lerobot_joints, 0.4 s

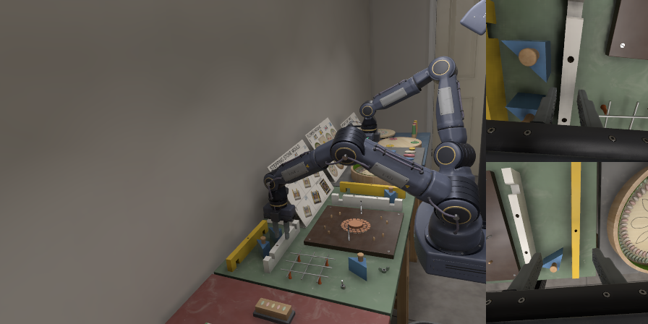R joints 29 10 20 106 -26 64 3, 392 -328 1017, 0 0 -100, 0 -100 0, 71. L joints 0 56 0 63 -23 63 -80, 614 218 886, 0 0 -100, -100 0 0, 30. Torso joints 524. Base. Camera 100 1275 1564, 49 -82 -30, -87 -48 -13
{"right_j1.pos": 28.8, "right_j2.pos": 9.6, "right_j3.pos": 20.5, "right_j4.pos": 106.4, "right_j5.pos": -25.9, "right_j6.pos": 63.8, "right_j7.pos": 2.9, "right_grip.pos": 65, "left_j1.pos": 0.3, "left_j2.pos": 55.7, "left_j3.pos": 0.0, "left_j4.pos": 63.4, "left_j5.pos": -22.8, "left_j6.pos": 62.7, "left_j7.pos": -79.5, "left_grip.pos": 27, "t1.pos": 523.9, "forward.pos": 0.0, "left.pos": 0.0, "turn_left.pos": 0.0}

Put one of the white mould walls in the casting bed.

{"right_j1.pos": 28.8, "right_j2.pos": 9.6, "right_j3.pos": 20.5, "right_j4.pos": 106.4, "right_j5.pos": -25.9, "right_j6.pos": 63.8, "right_j7.pos": 2.9, "right_grip.pos": 65, "left_j1.pos": 1.0, "left_j2.pos": 57.6, "left_j3.pos": -0.3, "left_j4.pos": 64.6, "left_j5.pos": -23.2, "left_j6.pos": 59.1, "left_j7.pos": -79.1, "left_grip.pos": 0, "t1.pos": 524.0, "forward.pos": 0.0, "left.pos": 0.0, "turn_left.pos": 0.0}
